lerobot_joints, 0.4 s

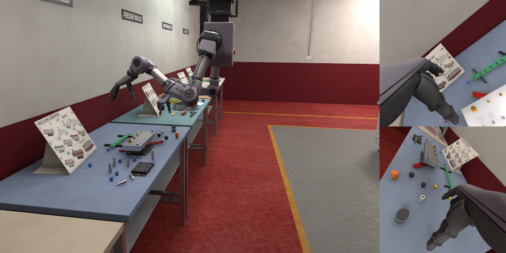R joints -2 10 107 41 -83 -54, 417 -229 135, 0 0 -100, 51 86 0, 71, tips 15 -12 123, 26 104 124, 5 43 75, -11 40 68, -27 37 63. L joints 10 30 120 26 -90 14, 498 375 335, 0 0 -100, -100 0 0, 96, tips 15 12 123, 26 -105 124, 5 -106 125, -16 -106 122, -40 -102 103. Torso joints 689. Base. Camera -155 2047 615, 16 -96 -24, -99 -17 1
{"right_j1.pos": -1.7, "right_j2.pos": 10.1, "right_j3.pos": 106.5, "right_j4.pos": 40.9, "right_j5.pos": -83.0, "right_j6.pos": -54.5, "right_grip.pos": 74, "right_thumb_x.pos": 15.0, "right_thumb_y.pos": -12.2, "right_thumb_z.pos": 123.0, "right_index_x.pos": 25.8, "right_index_y.pos": 104.4, "right_index_z.pos": 124.4, "right_middle_x.pos": 5.0, "right_middle_y.pos": 43.3, "right_middle_z.pos": 74.6, "right_ring_x.pos": -11.2, "right_ring_y.pos": 39.8, "right_ring_z.pos": 67.8, "right_little_x.pos": -26.8, "right_little_y.pos": 36.8, "right_little_z.pos": 62.9, "left_j1.pos": 10.1, "left_j2.pos": 29.6, "left_j3.pos": 120.0, "left_j4.pos": 26.1, "left_j5.pos": -89.7, "left_j6.pos": 14.3, "left_grip.pos": 100, "left_thumb_x.pos": 15.0, "left_thumb_y.pos": 12.0, "left_thumb_z.pos": 123.1, "left_index_x.pos": 25.9, "left_index_y.pos": -105.5, "left_index_z.pos": 124.4, "left_middle_x.pos": 5.0, "left_middle_y.pos": -106.2, "left_middle_z.pos": 125.3, "left_ring_x.pos": -16.1, "left_ring_y.pos": -106.3, "left_ring_z.pos": 121.7, "left_little_x.pos": -39.7, "left_little_y.pos": -102.0, "left_little_z.pos": 103.2, "t1.pos": 689.2, "forward.pos": 0.0, "left.pos": 0.0, "turn_left.pos": 0.0}

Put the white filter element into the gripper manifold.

{"right_j1.pos": -0.9, "right_j2.pos": 5.5, "right_j3.pos": 105.2, "right_j4.pos": 38.2, "right_j5.pos": -85.9, "right_j6.pos": -59.7, "right_grip.pos": 57, "right_thumb_x.pos": 15.0, "right_thumb_y.pos": -1.3, "right_thumb_z.pos": 124.3, "right_index_x.pos": 24.4, "right_index_y.pos": 88.9, "right_index_z.pos": 125.6, "right_middle_x.pos": 5.0, "right_middle_y.pos": 43.2, "right_middle_z.pos": 74.4, "right_ring_x.pos": -11.4, "right_ring_y.pos": 39.6, "right_ring_z.pos": 67.3, "right_little_x.pos": -26.8, "right_little_y.pos": 37.8, "right_little_z.pos": 59.3, "left_j1.pos": 10.1, "left_j2.pos": 29.6, "left_j3.pos": 120.0, "left_j4.pos": 26.1, "left_j5.pos": -89.7, "left_j6.pos": 14.3, "left_grip.pos": 100, "left_thumb_x.pos": 15.0, "left_thumb_y.pos": 11.9, "left_thumb_z.pos": 123.1, "left_index_x.pos": 25.9, "left_index_y.pos": -105.4, "left_index_z.pos": 124.4, "left_middle_x.pos": 5.0, "left_middle_y.pos": -106.2, "left_middle_z.pos": 125.3, "left_ring_x.pos": -16.1, "left_ring_y.pos": -106.3, "left_ring_z.pos": 121.7, "left_little_x.pos": -39.7, "left_little_y.pos": -102.0, "left_little_z.pos": 103.2, "t1.pos": 689.2, "forward.pos": 0.2, "left.pos": 0.0, "turn_left.pos": 0.0}
